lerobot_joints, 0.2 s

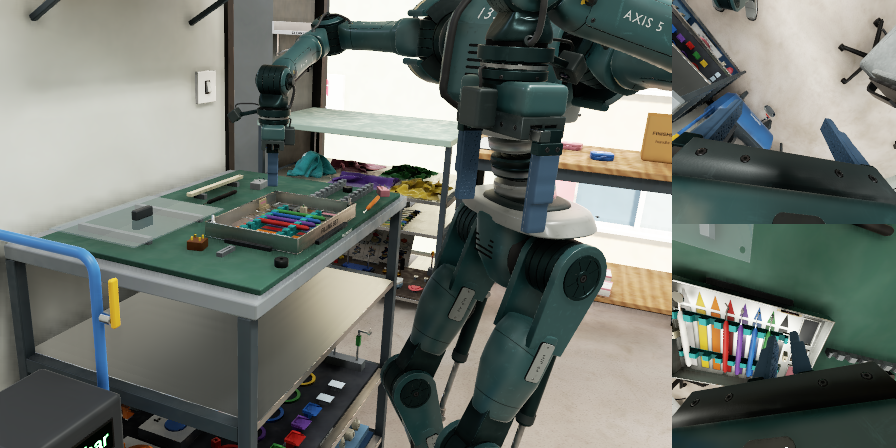R joints 92 65 -110 115 -98 72 67, 393 -291 930, 0 0 -100, -27 -96 0, 18. L joints 18 86 -3 105 90 -106 16, 360 478 1089, 0 0 -100, 0 100 0, 110. Torso joints 458. Base. Camera 725 994 1251, -34 -89 -30, -94 34 4
{"right_j1.pos": 91.7, "right_j2.pos": 65.0, "right_j3.pos": -110.4, "right_j4.pos": 115.3, "right_j5.pos": -97.6, "right_j6.pos": 72.4, "right_j7.pos": 67.3, "right_grip.pos": 16, "left_j1.pos": 18.3, "left_j2.pos": 85.6, "left_j3.pos": -3.2, "left_j4.pos": 105.0, "left_j5.pos": 89.9, "left_j6.pos": -105.7, "left_j7.pos": 15.9, "left_grip.pos": 100, "t1.pos": 457.6, "forward.pos": 0.0, "left.pos": 0.0, "turn_left.pos": 0.0}

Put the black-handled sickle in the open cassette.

{"right_j1.pos": 93.3, "right_j2.pos": 67.0, "right_j3.pos": -111.9, "right_j4.pos": 106.0, "right_j5.pos": -94.2, "right_j6.pos": 71.2, "right_j7.pos": 33.0, "right_grip.pos": 16, "left_j1.pos": 17.8, "left_j2.pos": 85.8, "left_j3.pos": -3.0, "left_j4.pos": 105.1, "left_j5.pos": 90.0, "left_j6.pos": -105.4, "left_j7.pos": 15.9, "left_grip.pos": 100, "t1.pos": 458.9, "forward.pos": -0.1, "left.pos": 0.0, "turn_left.pos": 0.0}
